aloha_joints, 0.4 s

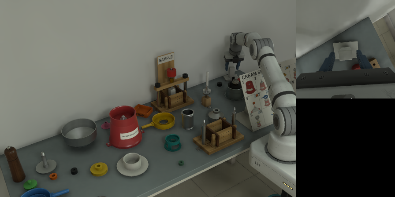R joints 118 62 47 0 55 0, -307 -701 78, -12 -23 -97, -89 46 0, 56. Torso joints 420. Base. Camera 1116 695 1065, -43 -74 -52, -84 53 -6
[2.052, 1.088, 0.826, -0.001, 0.963, -0.005, 0.51, 0.420, 0.000, 0.000, 0.000]

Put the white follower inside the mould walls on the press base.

[2.052, 1.088, 0.825, -0.001, 0.964, -0.005, 0.16, 0.420, 0.000, 0.000, 0.000]
